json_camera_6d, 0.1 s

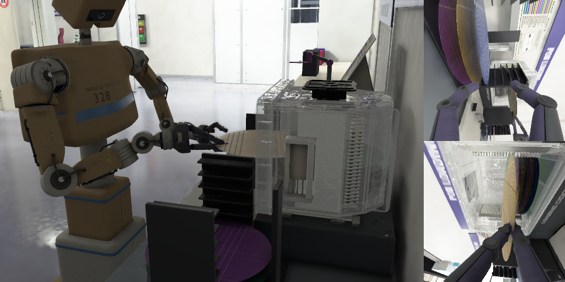R 26 -18 1304, 99 -9 6, 7 95 29, 0, tips 0 24 142, 0 36 158. L 54 -8 1781, 79 16 -59, -2 -96 -29, 57, tips 0 38 146, 0 -36 147. Base. Camera 1455, -2 -96 -29
{"right": {"position": [0.026, -0.018, 1.304], "rotation": [0.087, 0.284, -0.955, 0.072, 0.954, 0.291], "gripper": 0.000, "thumb": [0.000, 0.024, 0.142], "index": [0.000, 0.036, 0.158]}, "left": {"position": [0.054, -0.008, 1.781], "rotation": [0.608, -0.238, 0.757, -0.020, -0.958, -0.285], "gripper": 0.057, "thumb": [0.000, 0.038, 0.146], "index": [0.000, -0.036, 0.147]}, "base": [0.000, 0.000, 0.000]}

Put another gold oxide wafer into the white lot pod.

{"right": {"position": [0.064, -0.018, 1.298], "rotation": [0.048, 0.284, -0.958, 0.072, 0.955, 0.287], "gripper": 0.000, "thumb": [0.000, 0.061, 0.101], "index": [0.000, -0.032, 0.135]}, "left": {"position": [0.079, -0.012, 1.811], "rotation": [0.537, -0.249, 0.806, -0.019, -0.959, -0.284], "gripper": 0.023, "thumb": [0.000, 0.021, 0.143], "index": [0.000, -0.011, 0.141]}, "base": [0.000, 0.000, 0.000]}
